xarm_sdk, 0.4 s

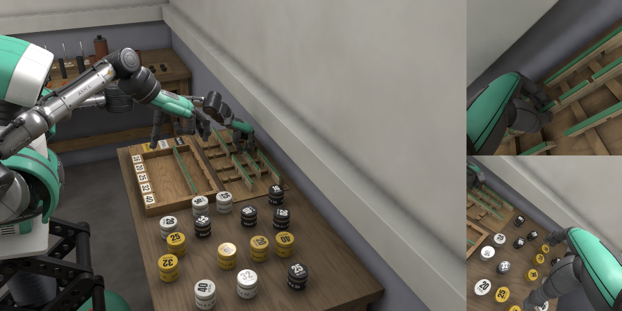R 429 -222 1189, 0 0 -100, 100 0 0, 96, tips 15 -12 123, 24 105 124, 6 106 125, -10 40 67, -22 39 60. L 721 116 901, 0 0 -100, -100 -1 0, 2, tips 15 -38 124, 24 -54 125, 6 -54 125, -10 -40 61, -21 -40 55. Base. Camera 280 -1004 1642, 29 80 -54, 94 -34 -1
right.set_servo_cartesian([429.5, -221.7, 1189.0, 179.9, 0.0, 90.1])
right.set_gripper_position(850)
right.move_thumb(15.1, -12.3, 123.0)
right.move_index(23.9, 105.4, 124.4)
right.move_middle(6.1, 106.3, 125.3)
right.move_ring(-10.2, 39.7, 66.5)
right.move_little(-21.6, 38.9, 60.3)
left.set_servo_cartesian([720.7, 116.5, 900.7, 179.8, 0.1, -89.6])
left.set_gripper_position(13)
left.move_thumb(14.9, -37.8, 124.1)
left.move_index(23.6, -54.2, 125.4)
left.move_middle(5.9, -54.4, 125.0)
left.move_ring(-9.9, -39.9, 60.8)
left.move_little(-20.8, -39.6, 55.3)
base.move(0.0, 0.0, 0.0)

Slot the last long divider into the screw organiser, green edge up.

right.set_servo_cartesian([429.1, -221.8, 1189.2, 179.9, 0.0, 90.0])
right.move_thumb(14.9, -12.0, 123.1)
right.move_index(23.5, 105.5, 124.3)
right.move_middle(5.5, 106.3, 125.3)
right.move_ring(-10.4, 39.9, 67.0)
right.move_little(-21.4, 38.8, 60.5)
left.set_servo_cartesian([693.1, 112.8, 951.5, 179.9, 0.1, -89.6])
left.set_gripper_position(0)
left.move_thumb(16.1, -50.4, 119.9)
left.move_index(22.0, -47.0, 122.5)
left.move_middle(5.9, -50.7, 123.5)
left.move_ring(-9.9, -41.0, 56.8)
left.move_little(-21.1, -40.6, 52.6)
base.move(0.1, -0.1, 0.0)
